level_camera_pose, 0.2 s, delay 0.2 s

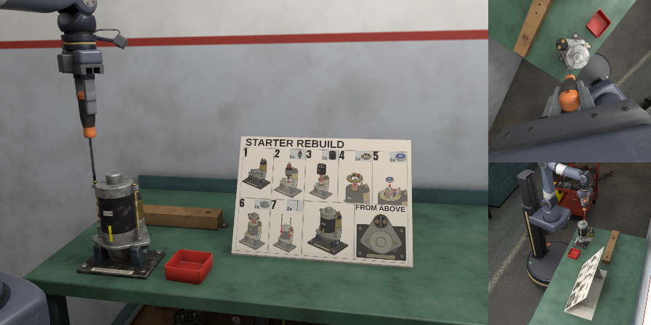R -341 124 907, 0 100 0, 65 0 -76, 31. Camera 495, -1 27 96, 100 2 0
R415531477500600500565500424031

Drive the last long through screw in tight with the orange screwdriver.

R415532476500600501474501403023
